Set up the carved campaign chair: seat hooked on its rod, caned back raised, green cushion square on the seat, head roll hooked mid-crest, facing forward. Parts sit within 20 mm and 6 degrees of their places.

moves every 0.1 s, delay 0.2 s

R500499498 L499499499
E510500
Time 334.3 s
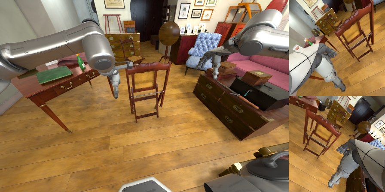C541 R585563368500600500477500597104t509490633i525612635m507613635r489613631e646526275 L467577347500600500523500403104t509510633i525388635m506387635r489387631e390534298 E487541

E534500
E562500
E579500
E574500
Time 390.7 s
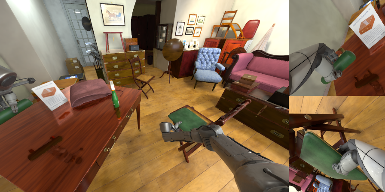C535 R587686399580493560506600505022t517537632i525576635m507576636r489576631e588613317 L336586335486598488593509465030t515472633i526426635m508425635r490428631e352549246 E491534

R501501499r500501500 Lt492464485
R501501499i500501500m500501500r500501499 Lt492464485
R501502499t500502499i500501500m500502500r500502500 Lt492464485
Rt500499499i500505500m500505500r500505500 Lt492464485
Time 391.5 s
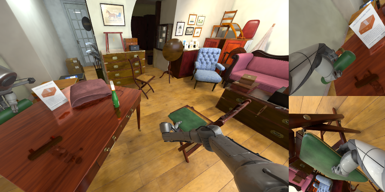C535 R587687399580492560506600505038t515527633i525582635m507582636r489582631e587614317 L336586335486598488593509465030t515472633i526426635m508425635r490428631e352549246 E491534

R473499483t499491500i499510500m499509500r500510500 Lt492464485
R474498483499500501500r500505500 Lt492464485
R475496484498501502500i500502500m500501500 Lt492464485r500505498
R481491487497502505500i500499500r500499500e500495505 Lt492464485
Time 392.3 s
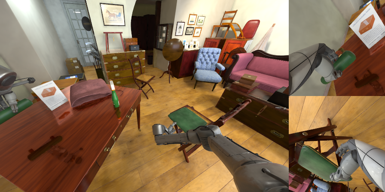C535 R571685389580499559501600501074t511507633i525598635m506596635r489597631e587613318 L336586335486598488593509465030t515472633i526426635m508425635r490428631e352549246 E491534

R499482500494503510500 Lt492464485
R500488500496503507500 Lt492464485
R501494500498502503500 Lt492464485
Lt492464485
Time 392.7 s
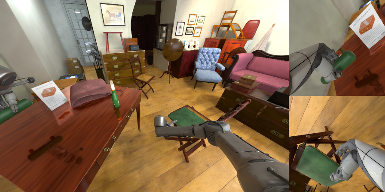C535 R570677388582519554485598490072t511507634i524595635m506595635r489595631e594606319 L336586335486598488593509465030t515472633i526426635m508425635r490428631e352549246 E491534

Lt492464485
Lt492464485
Lt492464485
Lt492464485
R500500500 Lt492464485
Lt492464485r500505499
Lt492464485
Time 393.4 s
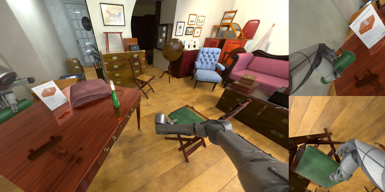C535 R570676388582523552480597487072t511507634i524595635m506595635r489595631e595605320 L336586335486598488593509465030t515472633i526426635m508425635r490428631e352549246 E491534

Lt492464485
Lt492464485
R503500500 L503495500500500500500t492464485r500506498
R513500505 L512492502502499496500t492464485
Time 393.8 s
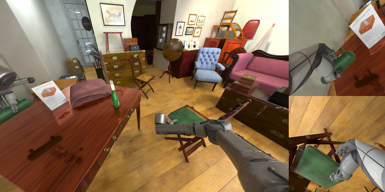C535 R569676388582523552480597487072t511507634i524595635m506595635r489595631e594606320 L336586335486598488593509465030t515472633i526426635m508425635r490428631e352549246 E491534

R523499511 L523489505504497491500t492464485
R528499514 L531485507505496487500t492464485
R528499514 L535484508506496486500t492464485
R527499514 L537484508506496485500t492464485
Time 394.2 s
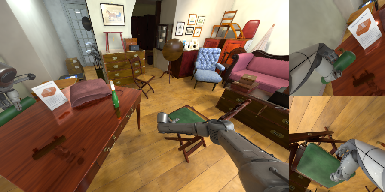C535 R575676391582523552480597487072t511507634i524595635m506595635r489595631e596605319 L343584337495600492595502468030t515472633i526426635m508425635r490428631e352549247 E491534

R528499514 L537484508506495484500t492464485e504497512
R527499513 L536484508506495484500t492464485e504494511
R525499512i501500500 L537484509506495484500t492464485e504494510
R521499510 L538485509506496484500t492464485e504496510
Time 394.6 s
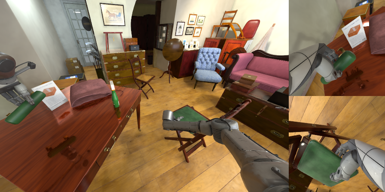C535 R587676397582523552480597487072t511507634i524595635m506595635r489595631e599603319 L358579341517599501595484473030t515472633i526426635m508425635r490428631e353550251 E491534

R516497508 L537485509507496485500t492465485e503503509
R503486501 L537485508507495485500t492465485e503508510
R490473495i499499500 L537486508506495484500t492465485e504508512
R481465491500500501500 L537486508506496484500t492465485
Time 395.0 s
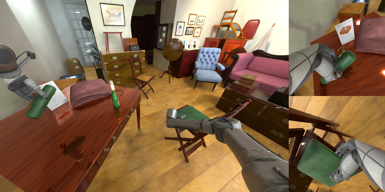C535 R593676401582524552480597487072t511507634i525595635m506596635r489595631e601601319 L372574345535593511592468476030t515472633i526426635m508425635r490428631e354548255 E491534

R478461489499499502500 L537486508506496484500t492464485r500505499
R476457489498498504500 L537486508506495484500t492465485
R476454489497496507500 L537486508507495484500t492465485
R475451489496494510500e514472502 L537487508507496484500t492465485
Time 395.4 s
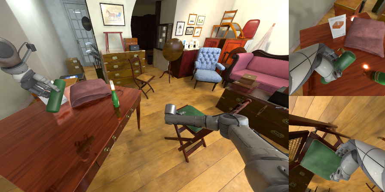C535 R586661398581526553478597486071t511507634i524594635m506595635r489595631e605595320 L390568351556579524583448479030t515472633i526426635m508425635r490428631e355551259 E491534

R474449489495492513500 L537487508507496484500t492465485
R474447489494491514500 L538487508506496484500t492465485r500506498
R475448489493490514500 L538488508506495484500t492465485
R475448489493490515500 L538487508507495484500t492465485
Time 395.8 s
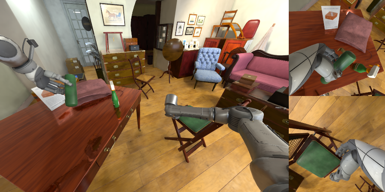C535 R575641394570541559465591477071t511507634i524594635m506595635r489595631e612584320 L406563355570562536571433478030t515472633i526426635m508425635r490428631e357556263 E491534

R474448490494490515500 L538487508507496485500t492465485r500505499e508519514
R475448490494491515500 L538487508507496485500t492465485
R475448490494491514500 L539489508506496484500t492465485
R474448489493490515500 L539489508506496484500t492465485
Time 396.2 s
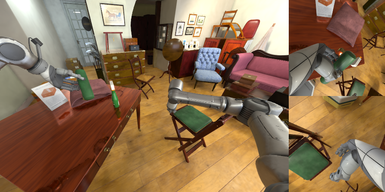C535 R563621389550559563452580463071t511507634i524594635m506595635r489595631e617573319 L422558360579541546556421475030t515472633i526425635m508425635r490428631e359562268 E491534

R475448490493490515500 L539488508507496484500t492465485
R475449490494490515500 L539487508507495484500t492465485
R475449490494490515500 L539488508507495484500t492465485m499511495
R474449490493490515500 L539488508507495484500t492465485
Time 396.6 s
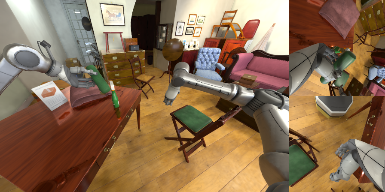C535 R552600385528573563443565449071t511507634i524594635m506595635r489595631e619563320 L439553365582518554539413470030t515472633i526425635m508425635r490428631e364569274 E491534

R474449490493490515500 L539488509507496484500t492465485
R474449490494490515500 L539488509507496485500t492465486
R475449491494490515500 L540488509507495485500t492465486e526521523
R475449491493490515500 L540488509507495484500t492465486e527522522
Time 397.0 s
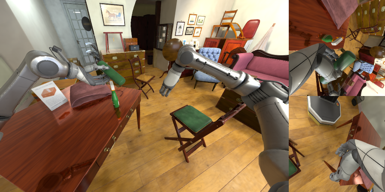C535 R541583382506581558440550437071t511507634i524594635m506595635r489595631e617555321 L453548369580497560523410464030t515471633i526425635m507425634r490427631e370576281 E491534

R475450491494490515500 L540488509507496484500t492465486e530521522
R475450490494490515500 L540488509506496485500t492465486
R474451490494490514500 L540488508506495485500t492465486
R475451491494490514500e476486512 L533490507506496487500t492465486
